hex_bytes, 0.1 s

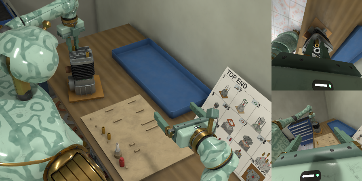R 110 720 770, -44 7 90, 90 9 43, 110. L -282 885 1367, 0 100 0, 77 0 64, 22. Base. Camera 1109, 0 64 77, 100 1 0

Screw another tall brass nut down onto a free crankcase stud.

8008008008008008000007F48038088008047A3FF7800800800
